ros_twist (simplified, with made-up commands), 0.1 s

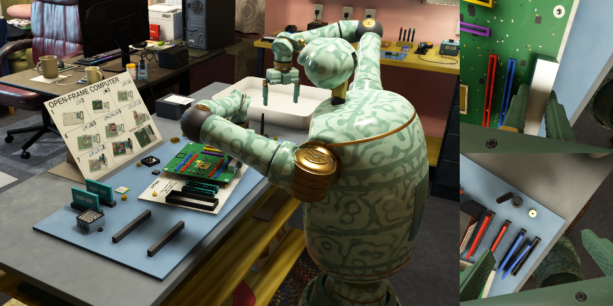R 431 -396 999, 0 0 -100, -71 -71 0, 110. L 444 -61 882, 0 -1 -100, -99 -17 0, 21. Base. Camera -182 1174 1595, 42 -80 -44, -88 -47 2

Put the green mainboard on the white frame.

right_twist: {linear: {x: 0.000, y: 0.000, z: 0.000}, angular: {x: 0.00, y: 0.00, z: 0.00}}
right_gripper: {position: 0.110}
left_twist: {linear: {x: 0.007, y: 0.007, z: -0.030}, angular: {x: 0.00, y: 0.00, z: 0.00}}
left_gripper: {position: 0.000}
cmd_vel: {linear: {x: 0.000, y: 0.000}, angular: {z: 0.00}}
